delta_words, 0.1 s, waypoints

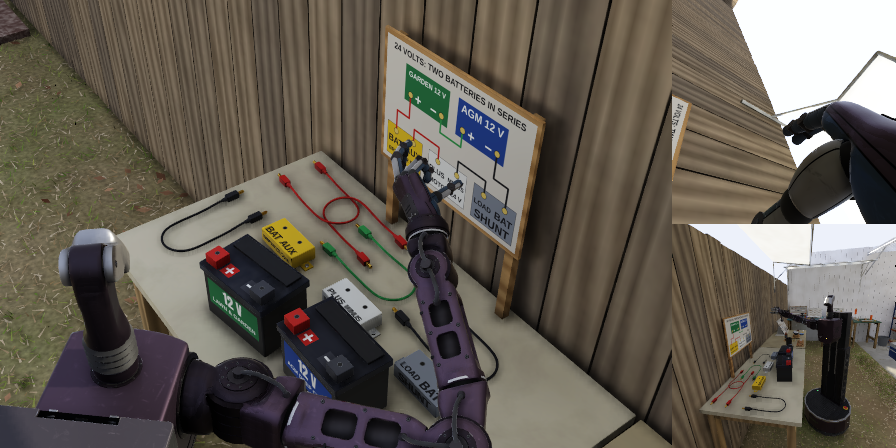R 148 799 1071, 52 -14 84, -81 -40 44, 81, tips 13 -11 103, 20 89 104, 5 90 105, -8 33 55, -18 32 51. Base. Camera 2115, 0 65 76, 100 0 0

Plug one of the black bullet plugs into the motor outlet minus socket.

R right 8 down 4 away 10 tipaway 1 ccw 1 tipleft 17t500500500i500500500r500500500l501500500 B500500500
